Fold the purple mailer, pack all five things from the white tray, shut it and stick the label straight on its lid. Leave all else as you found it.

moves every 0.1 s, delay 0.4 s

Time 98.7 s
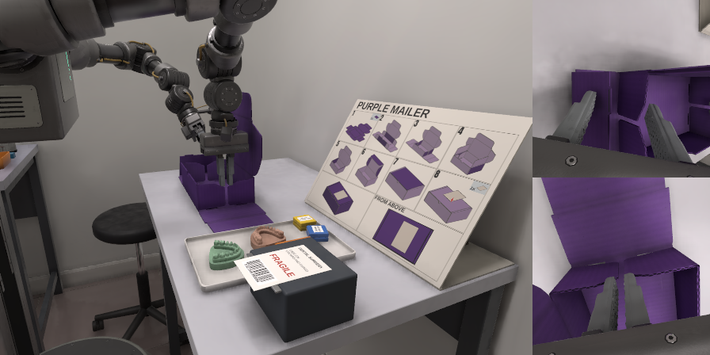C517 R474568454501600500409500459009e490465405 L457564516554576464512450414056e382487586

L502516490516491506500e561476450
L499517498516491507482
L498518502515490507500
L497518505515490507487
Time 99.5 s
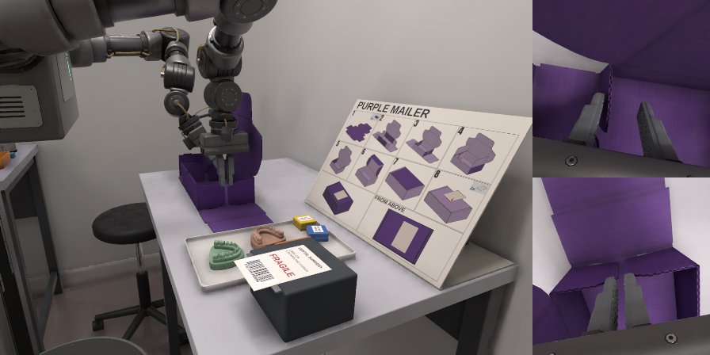C517 R474568454500600500409500459009e490465405 L462570502551586499530482406031e421479559

L499502507
L499501504
L499501505
L499500505
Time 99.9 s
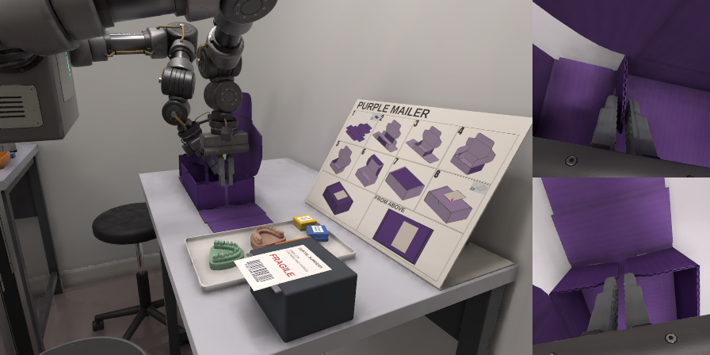C517 R474568454500600500409500459009e490465405 L460574505546587517538498408005e431477543

L499500505
hold
hold
hold
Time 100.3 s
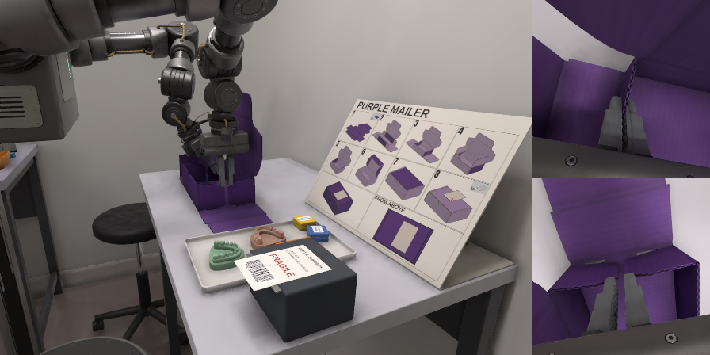C517 R474568454500600500409500459009e490465405 L460574505545587518538500408002e432476541

L501501503500498500520
L500498501
L494486498
L489472494
L488465493e500460486
